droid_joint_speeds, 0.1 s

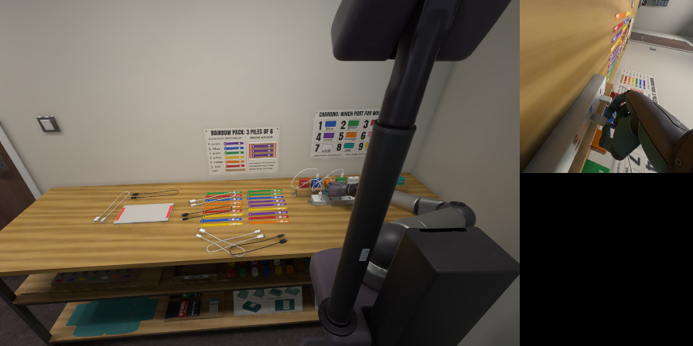R joints 64 98 72 85 -24 19 -151, 685 -58 63, 87 4 -49, -5 100 0, 4, tips 15 33 107, 19 59 108, 7 43 69, -10 40 61, -21 39 55. Torso joints 721. Base. Camera -368 342 823, 85 -2 -52, -2 -100 0

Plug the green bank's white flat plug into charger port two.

[0.00, 0.05, 0.00, -0.02, -0.02, 0.01, -0.04, 1.00, 0.000, 0.000, 0.000, 0.000, 0.000, 0.000, 0.000, 0.000, 0.000, 0.000, 0.000, 0.000, -0.004, 0.000, -0.009, -0.001, 0.000, 0.000, 0.00]
